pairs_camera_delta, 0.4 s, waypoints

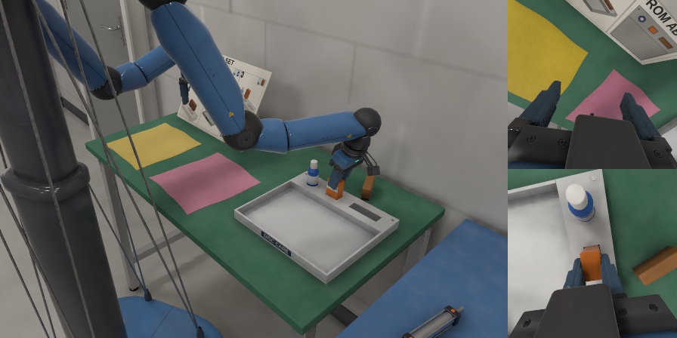R 240 36 1228, -19 69 70, 75 -36 56, 27. L -191 -230 1467, 1 85 53, 92 20 -33, 94. Base. Camera 766, -1 -85 -53

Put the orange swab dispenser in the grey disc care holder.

R: position x=+0 y=+5 z=+3 rotation rx=+0.0 ry=+0.1 rz=-0.1 grip=-8 | L: position x=+0 y=+0 z=+0 | base forward=+0 left=+0 turn_left=+0.0
